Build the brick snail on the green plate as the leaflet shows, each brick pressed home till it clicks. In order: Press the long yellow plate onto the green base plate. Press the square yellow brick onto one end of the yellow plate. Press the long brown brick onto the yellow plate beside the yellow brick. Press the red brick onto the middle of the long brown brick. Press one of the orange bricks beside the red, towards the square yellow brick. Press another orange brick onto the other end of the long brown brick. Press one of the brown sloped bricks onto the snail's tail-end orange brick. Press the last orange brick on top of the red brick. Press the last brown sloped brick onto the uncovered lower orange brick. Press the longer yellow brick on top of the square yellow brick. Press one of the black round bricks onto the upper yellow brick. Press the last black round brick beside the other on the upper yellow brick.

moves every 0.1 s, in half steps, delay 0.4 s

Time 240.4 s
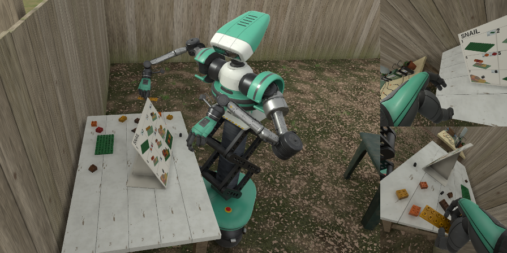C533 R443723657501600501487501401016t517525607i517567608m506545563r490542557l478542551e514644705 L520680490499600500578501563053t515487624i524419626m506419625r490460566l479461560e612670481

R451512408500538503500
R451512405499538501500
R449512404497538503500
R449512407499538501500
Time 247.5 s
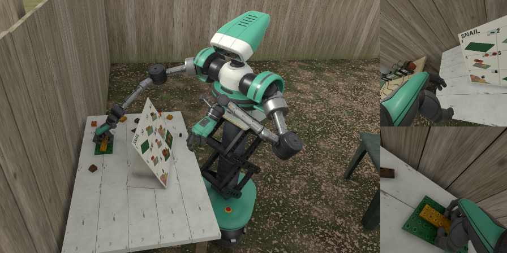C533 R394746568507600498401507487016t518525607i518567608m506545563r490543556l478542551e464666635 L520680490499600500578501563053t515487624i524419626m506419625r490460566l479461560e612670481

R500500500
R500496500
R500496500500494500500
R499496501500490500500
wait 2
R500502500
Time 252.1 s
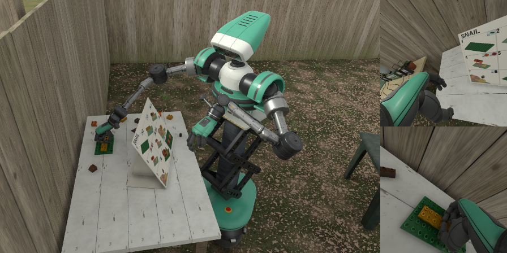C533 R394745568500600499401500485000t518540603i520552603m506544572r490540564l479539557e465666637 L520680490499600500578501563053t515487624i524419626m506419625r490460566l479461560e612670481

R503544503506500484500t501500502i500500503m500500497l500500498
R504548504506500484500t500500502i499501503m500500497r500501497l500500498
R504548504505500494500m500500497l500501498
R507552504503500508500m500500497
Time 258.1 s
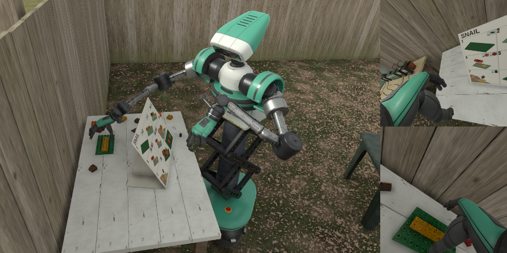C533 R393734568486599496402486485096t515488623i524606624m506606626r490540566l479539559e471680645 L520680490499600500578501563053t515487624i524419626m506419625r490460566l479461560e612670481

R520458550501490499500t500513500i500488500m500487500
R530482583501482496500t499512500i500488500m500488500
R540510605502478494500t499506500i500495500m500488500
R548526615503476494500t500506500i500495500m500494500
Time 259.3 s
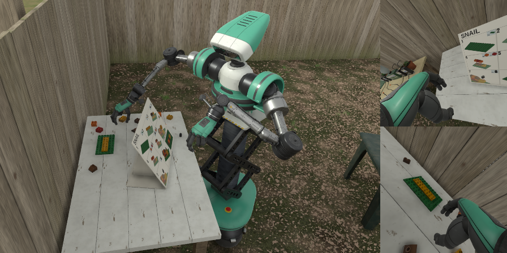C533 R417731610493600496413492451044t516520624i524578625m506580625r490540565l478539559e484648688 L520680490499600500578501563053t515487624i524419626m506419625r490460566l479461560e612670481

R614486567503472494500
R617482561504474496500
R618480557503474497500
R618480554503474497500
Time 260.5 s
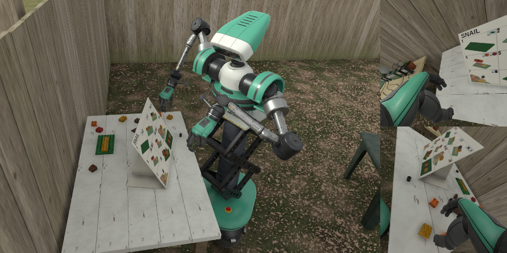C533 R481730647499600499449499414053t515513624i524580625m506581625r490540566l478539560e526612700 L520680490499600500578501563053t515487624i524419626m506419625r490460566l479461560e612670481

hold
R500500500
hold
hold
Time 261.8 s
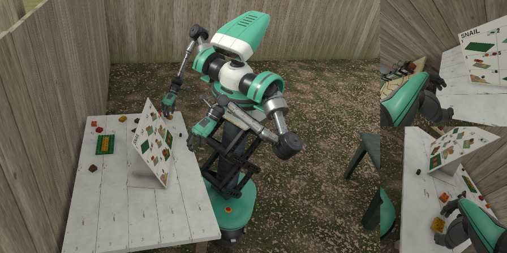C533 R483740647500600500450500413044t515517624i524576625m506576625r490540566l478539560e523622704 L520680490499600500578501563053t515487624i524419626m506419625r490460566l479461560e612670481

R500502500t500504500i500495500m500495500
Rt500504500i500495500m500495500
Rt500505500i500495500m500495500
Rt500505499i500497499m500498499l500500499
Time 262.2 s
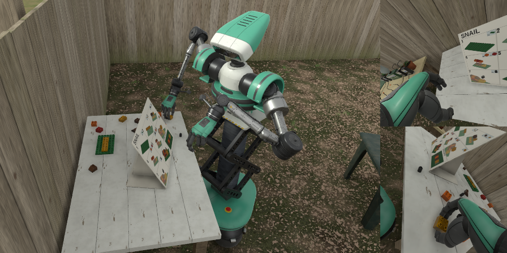C533 R483743647500600500450500413033t515522624i524570625m506570625r490540566l478539560e523625705 L520680490499600500578501563053t515487624i524419626m506419625r490460566l479461560e612670481

Rt501517495i499493497m499494497r500500498l501500498
Rt502529491i498488496m499489495r500500497l501500497
Rt503531489i498485495m499486494
R500498500i498484495m500485494r500500497l501500497
R500484500r500500497
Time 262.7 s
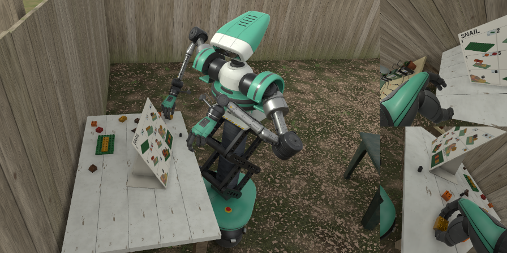C533 R483743647500600500450500413028t515523625i524566626m506567625r490540566l478539560e523625705 L520680490499600500578501563053t515487624i524419626m506419625r490460566l479461560e612670481

R500464500l500500498
R500436500r500500497l500500498
R492418500501504499500
R458424502500518500500r500501497l500501498
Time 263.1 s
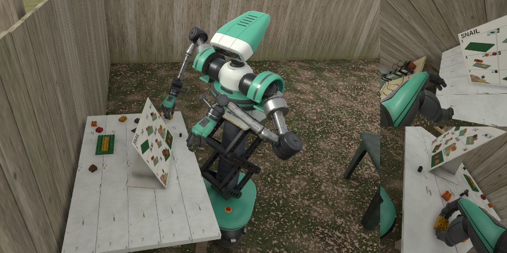C533 R483743647500600500450500413026t515526624i524566625m506567625r490540563l479539556e523624704 L520680490499600500578501563053t515487624i524419626m506419625r490460566l479461560e612670481

R420448506500534500500
R393492509500546500500
R382530510500550500500r499501498l500501498
R376546504499552501500
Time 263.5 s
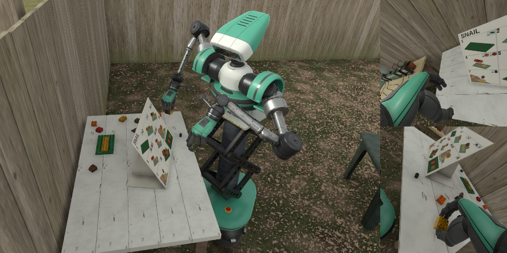C533 R481729647500600500448500415026t515526624i524566625m507567625r490540559l479539554e525609698 L520680490499600500578501563053t515487624i524419626m506419625r490460566l479461560e612670481

R376544494499550501500
R382524467500546503500r500502499l500501499
R392502438501540501500
R409478413501530501500
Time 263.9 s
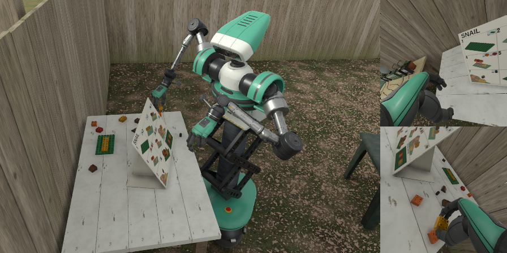C533 R459729649501600500423501436026t515526624i524566625m507567625r490541557l478541552e515618700 L520680490499600500578501563053t515487624i524419626m506419625r490460566l479461560e612670481

R425464398501522501500
R432456393500518503500
R434456393500516503500
R434456393501516501500
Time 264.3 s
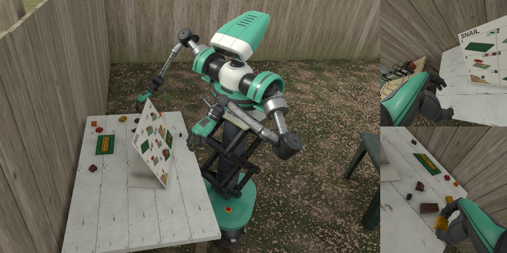C533 R436733640501600500407501462026t515526624i524566625m507567625r490543556l478542551e499632698 L520680490499600500578501563053t515487624i524419626m506419625r490460566l479461560e612670481

R434458390500516500500
R433462392499514501500
R430470395499512501500e437560409
R425486395e440552393
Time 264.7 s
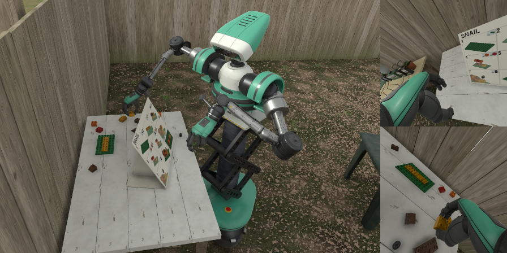C533 R421724618500600500403500474026t515526624i524566625m507567625r490543556l478542551e486645689 L520680490499600500578501563053t515487624i524419626m506419625r490460566l479461560e612670481

R422504401e448546387
R435540420e466542400
R450570442
R471578469
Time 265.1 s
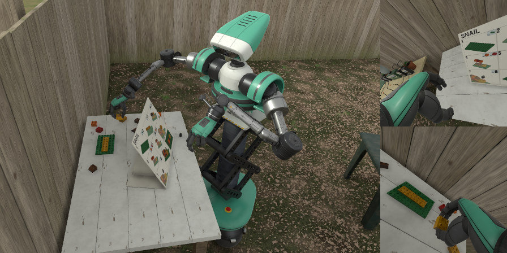C533 R406717595500600500401500484026t515526624i524566625m507567625r490543556l478542551e472659670 L520680490499600500578501563053t515487624i524419626m506419625r490460566l479461560e612670481

R487574491
R496556502
R500538503
R501518501
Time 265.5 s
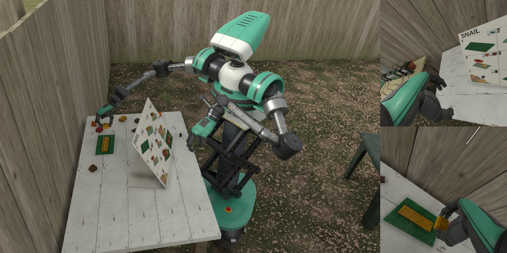C533 R394727580501600500401501484026t515526624i524566625m507567625r490543556l478542551e467667652 L520680490499600500578501563053t515487624i524419626m506419625r490460566l479461560e612670481

R499506501501500501500
hold
hold
hold
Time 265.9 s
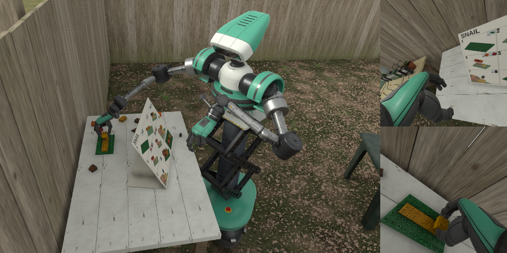C533 R393737579500600500401500484026t515526624i524566625m507567625r490543556l478542551e468670650 L520680490499600500578501563053t515487624i524419626m506419625r490460566l479461560e612670481

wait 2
R506500500500502500500
R510504498500506500500
R508506497t504530489
R505506497501504499500
R503506500
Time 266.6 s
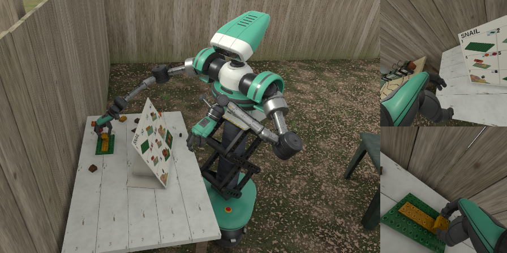C533 R393737579499600500401500484026t515526624i524566625m507567625r490543556l478542551e468671650 L520680490499600500578501563053t515487624i524419626m506419625r490460566l479461560e612670481

R499506501
R497506503
R497506503
R499506501
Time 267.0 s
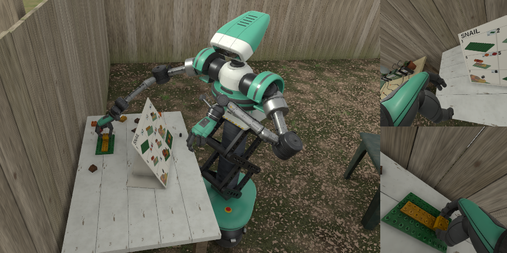C533 R394739579500600501401500487026t516526624i524566625m507567625r490543556l478542551e468671649 L520680490499600500578501563053t515487624i524419626m506419625r490460566l479461560e612670481

R500510500
R500514500
R501518501
R501522501
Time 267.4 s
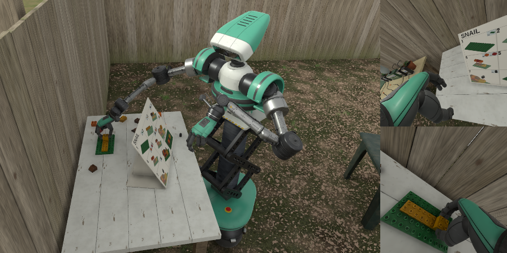C533 R394740579500600501401500487026t516526624i524566625m507566625r490543556l478542551e468672649 L520680490499600500578501563053t515487624i524419626m506419625r490460566l479461560e612670481

R501524501
R501524501
hold
hold
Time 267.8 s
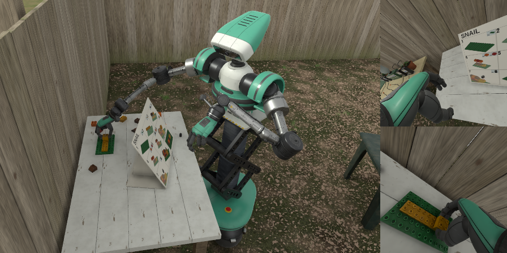C533 R394740579499600500401499487025t516526624i524566625m507566624r490543556l478542551e468672649 L520680490499600500578501563053t515487624i524419626m506419625r490460566l479461560e612670481

R501528501t503536485i498482494m499483493
R501532501t504537484i497481493
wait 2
Ri498481494
hold
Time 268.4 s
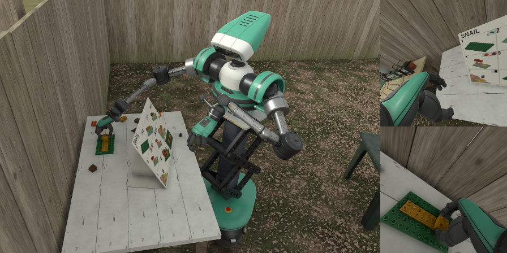C533 R394740579499600500401499488025t515525624i524565625m507566624r490543556l478542551e468672648 L520680490499600500578501563053t515487624i524419626m506419625r490460566l479461560e612670481

hold
R503526503t505536486i498482494m498484494
R503518503t504534487i498483494
R501512501t504533488i498484495m499485495
R501506501
R503500503t504532489
R501496501t504531489i498484495
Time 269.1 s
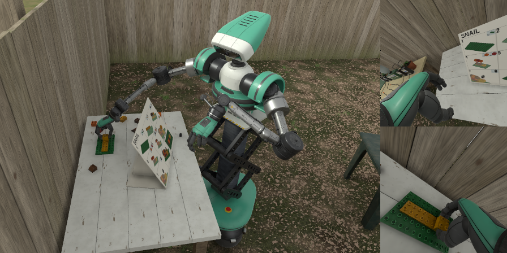C533 R394740579499600500401499487025t514525624i524565625m506566624r490543556l478542551e468672648 L520680490499600500578501563053t515487624i524419626m506419625r490460566l479461560e612670481

R501496501
hold
hold
hold
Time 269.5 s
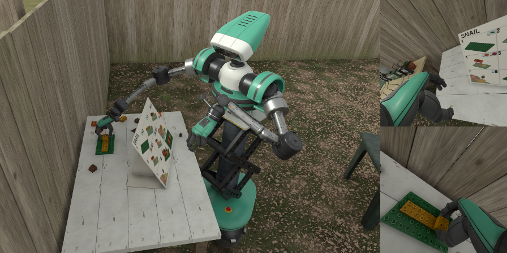C533 R394740579500600501401500487025t514526624i524566625m507567625r490543556l478542551e468672649 L520680490499600500578501563053t515487624i524419626m506419625r490460566l479461560e612670481

Rt504530489
Ri497485495
hold
Rm498485494
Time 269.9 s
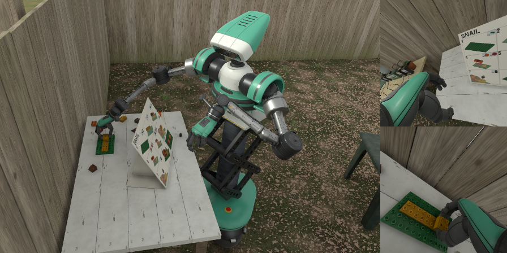C533 R394739579500600501401500487026t515525624i524565625m507567625r490543556l478542551e468672649 L520680490499600500578501563053t515487624i524419626m506419625r490460566l479461560e612670481

hold
hold
R501498499499500501500
R504498498499502501500
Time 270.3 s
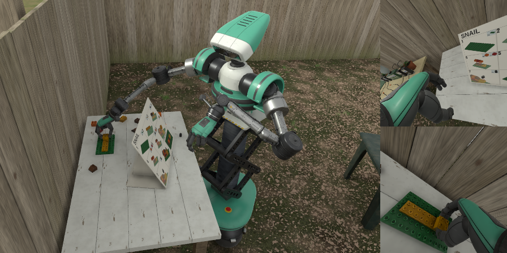C533 R394739579500600501401500487026t515525624i523566625m507566625r490543556l478542551e468672649 L520680490499600500578501563053t515487624i524419626m506419625r490460566l479461560e612670481

R501500501
R499502501t502530490
R497504503
R499506501
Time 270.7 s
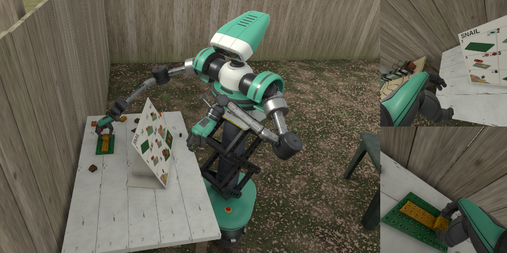C533 R394739579499600500401499488026t515525624i523566625m506566625r490543556l478542551e468672649 L520680490499600500578501563053t515487624i524419626m506419625r490460566l479461560e612670481

R499508501
R500510500
R500514500
R501518501
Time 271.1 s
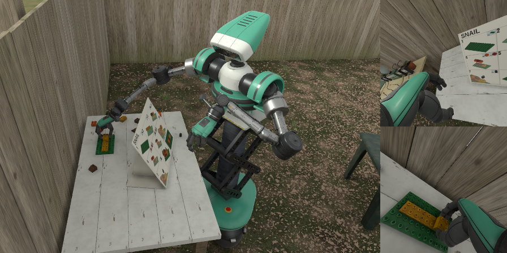C533 R394740579499600500401499488026t515525624i523566625m505566625r490543556l478542551e468672649 L520680490499600500578501563053t515487624i524419626m506419625r490460566l479461560e612670481

R501518501
R501518501
hold
hold
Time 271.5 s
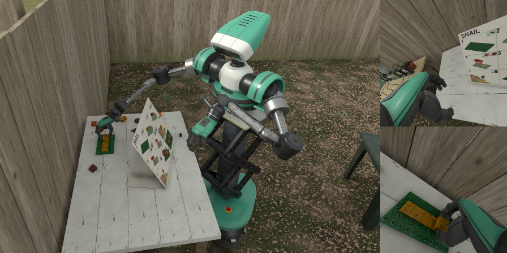C533 R394741579499600500401499488026t514525624i523565625m505566625r490543556l478542551e468673649 L520680490499600500578501563053t515487624i524419626m506419625r490460566l479461560e612670481

hold
R501512501t501516496i500493498m500493497
R501508501t500501500i500500501m500499500
R501506501t500499500i500501500m500501500
R501500501t500498500i499501500m500501500e497492503
R501482501t500498500i500502499m500502500
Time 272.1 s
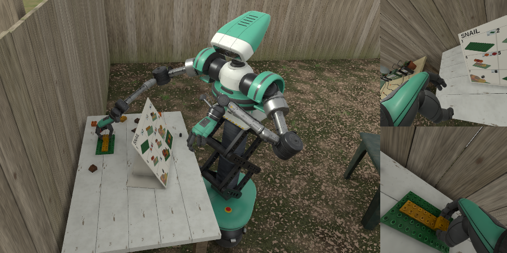C533 R394741579499600500401499488026t514525624i523565625m505566625r490543556l478542551e468673649 L520680490499600500578501563053t515487624i524419626m506419625r490460566l479461560e612670481

R503462505500498500500t500498500i500502500m500502500
R520448523500486500500t501493500i500508500m500508500r500499504l500498503
R540448549500474500500t501490500i500512500m500512500
R559468575500460500500t501492500i501511500r500498507l501498506
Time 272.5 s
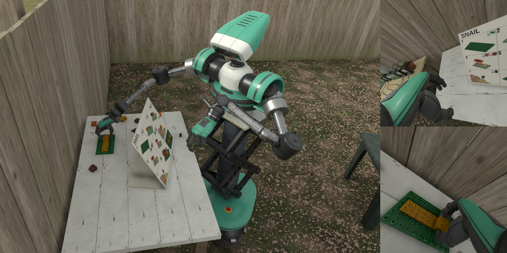C533 R394740579499600500401500488031t513522624i523567625m506568625r490543556l478542551e468671649 L520680490499600500578501563053t515487624i524419626m506419625r490460566l479461560e612670481

R572488591500452500500m501506500l501500504
R579502597500448497500r500501503l501500502
R581506599500446497500r500500502l500500502
R582506600501444499500r500500502
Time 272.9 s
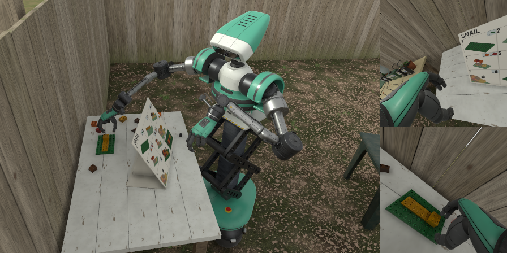C533 R401731588499600500404499472050t514513624i523579625m506579625r490542560l478540554e471665665 L520680490499600500578501563053t515487624i524419626m506419625r490460566l479461560e612670481

R581506599501446499500
R573508589500452497500t500501500l500500501
R564508579499458499500r500499501
R552510565500464500500l501500501e540468527
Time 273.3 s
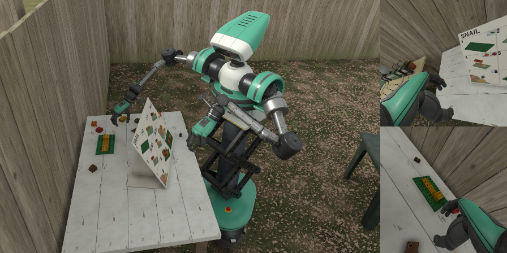C533 R418731608499600501422500438054t515512624i524581625m507581625r490541564l478540558e483650687 L520680490499600500578501563053t515487624i524419626m506419625r490460566l479461560e612670481

R543514554500470500500e532486521
R529518537499480499500
R517522523501488499500l500499501
R506514508
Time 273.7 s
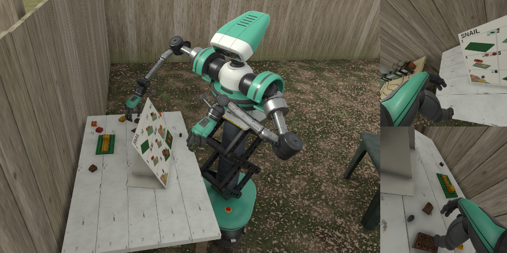C533 R432733625499600501445500417053t515513624i524581625m507581625r490540566l478540559e493638695 L520680490499600500578501563053t515487624i524419626m506419625r490460566l479461560e612670481

hold
hold
hold
hold
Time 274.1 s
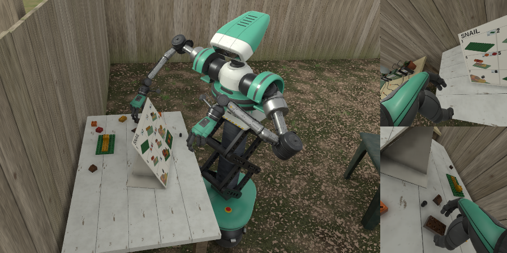C533 R436737630500600500454500411053t515513624i524581625m507581625r490540566l479539560e495638696 L520680490499600500578501563053t515487624i524419626m506419625r490460566l479461560e612670480

R500508500t500505500i500495500m500496500
R501516499m500495500
R501522499t500505500i500495500
R501524501t500504500i500495500m500495500
R501522501t500504500i500495500m500495500
R500516500t500504500i500495500
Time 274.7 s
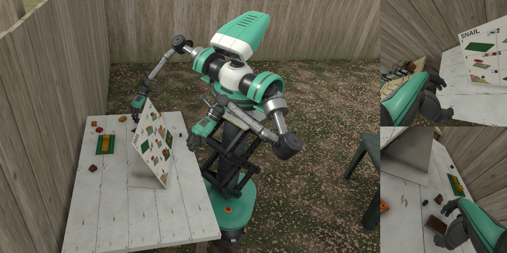C533 R436738630500600500454500411049t515515624i524578625m507579625r490540566l479539560e495639696 L520680490499600500578501563053t515487624i524419626m506419625r490460566l479461560e612670481

R500508500t500504500i500495500m500495500
Rt500504500i500495500m500495500
Rt500504500i500495500
Rt500504500i500495500m500495500
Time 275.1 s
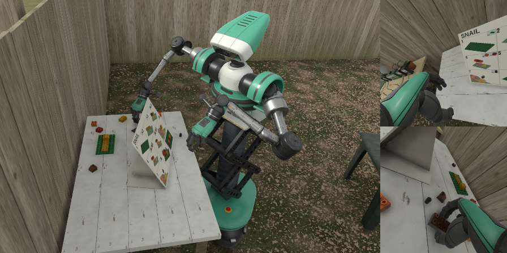C533 R437743630500600500454500411038t515520624i524572625m507573625r490540566l479539560e493641695 L520680490499600500578501563053t515487624i524419626m506419625r490460566l479461560e612670481

Rt500501500i500499500m499500500
Rt501512497i499495498m500495498r500500499l500501499
Rt502524493i498490497m499491496r500500497l501500497
Rt503532489i498485495m500486494
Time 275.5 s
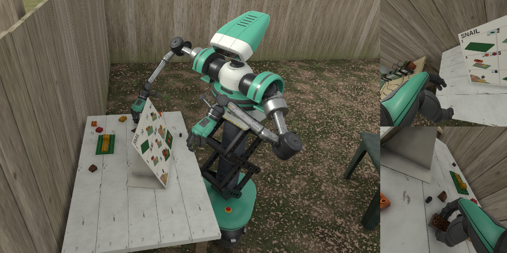C533 R437743630500600500454500411029t515523625i524567626m507568625r490540566l479539560e493641695 L520680490499600500578501563053t515487624i524419626m506419625r490460566l479461560e612670481

R500496500t503530489r500500497l501501497
R500484500i498483495m499485495r500500497l501500497
R499468499r500500497
R491450489500504500500r500500497l500500498
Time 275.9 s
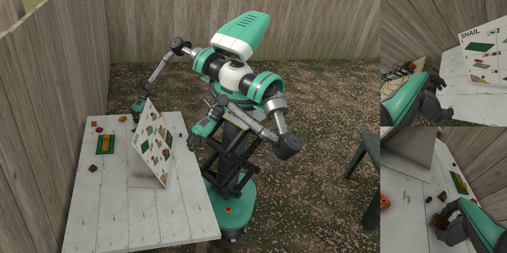C533 R437743630500600500454500411026t515526624i523567625m506567625r490540564l479539558e493641695 L520680490499600500578501563053t515487624i524419626m506419625r490460566l479461560e612670481

R481438473499508499500
R459448444499516499500m500485494r500501497l500500498
R439466419500522500500
R427484405500526500500l500501498
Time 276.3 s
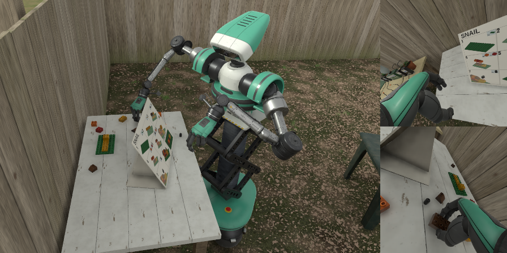C533 R436737629500600500453500412026t515526624i524566625m506567625r490540560l479539555e494638696 L520680490499600500578501563053t515487624i524419626m506419625r490460566l479461560e612670481

R424494402500528500500
R425498401499530501500r499501499
R429498399499532501500
R432498396499536501500l500501499e445562414
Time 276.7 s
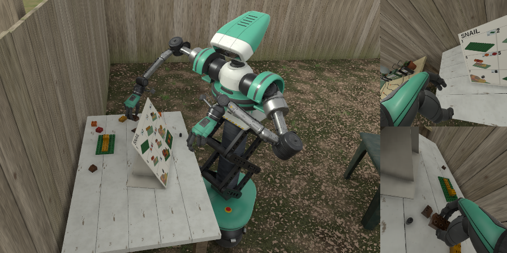C533 R424729615500600500441501419026t515526624i524566625m506567625r491541558l479539552e487644691 L520680490499600500578501563053t515487624i524419626m506419625r490460566l479461560e612670481

R434498393500540500500r500501499e449558398
R440496390501546501500e455552388
R451500392501550501500
R466500406500548503500
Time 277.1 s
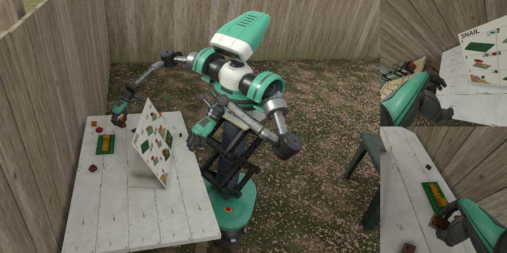C533 R409730594501600500424501435026t515526624i524566625m506567625r490541557l478541552e475659676 L520680490499600500578501563053t515487624i524419626m506419625r490460566l479461560e612670481

R482504425500544503500
R491518447501536501500
R496534462500526500500
R500536479500514500500
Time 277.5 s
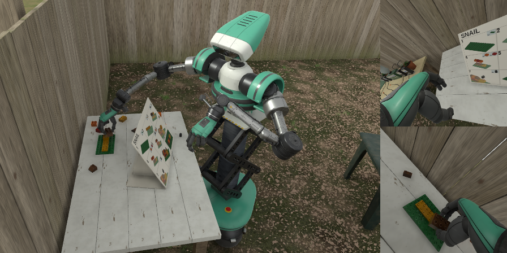C533 R398729572501600500407501464026t515526624i524566625m506567625r490542556l478541551e467669652 L520680490499600500578501563053t515487624i524419626m506419625r490460566l479461560e612670481

R501528493
R500514500
hold
hold
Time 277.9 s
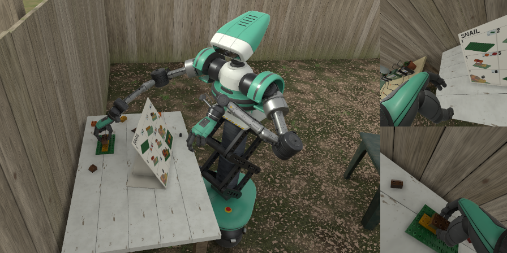C533 R397735564501600500401501483026t515526624i524566625m506567625r490542556l478541551e467673639 L520680490499600500578501563053t515487624i524419626m506419625r490460566l479461560e612670481

hold
hold
hold
hold
R501502499500504500500
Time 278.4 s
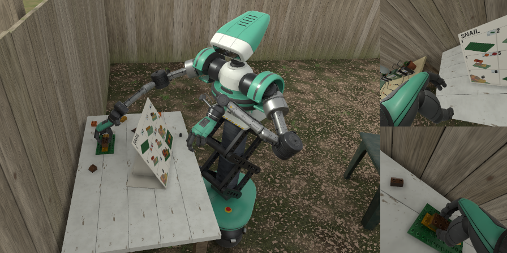C533 R397737564501600500401501484026t515526624i524566625m506567625r490542556l478541551e467674638 L520680490499600500578501563053t515487624i524419626m506419625r490460566l479461560e612670481

R501504499500506500500
R501506499
R500506500500502500500
R500506500
R499504501
R497504503
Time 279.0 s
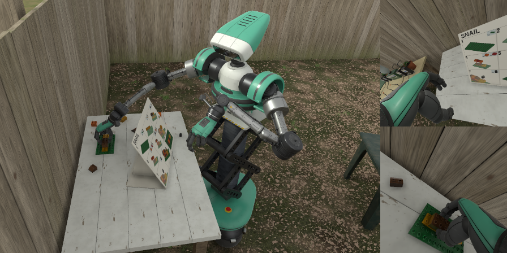C533 R397738563501600500401501486026t515526624i524566625m506567625r490542556l478541551e468674637 L520680490499600500578501563053t515487624i524419626m506419625r490460566l479461560e612670481

R497506503
R499506501
R500504500
hold
